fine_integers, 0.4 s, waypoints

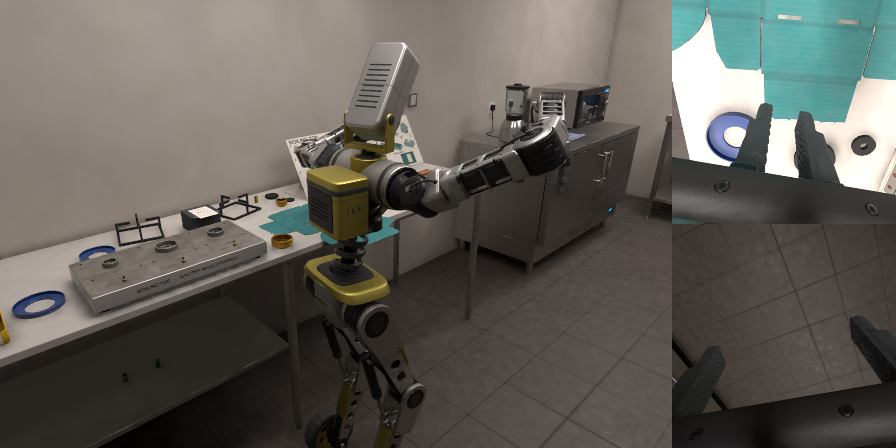R 388 -308 321, 0 0 -100, 0 100 0, 110. L 388 560 155, 0 -1 -100, 0 100 -1, 22. Base. Camera -700 -1053 702, 47 80 -37, 85 -52 -3
38850,-30842,32089,26,31413,5,11000,38792,56001,15522,27,31405,-90,2178,0,0,0

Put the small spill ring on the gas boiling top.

38839,-30871,32079,27,31417,11,11000,50869,46799,9568,14,31414,-50,2178,1,0,-2
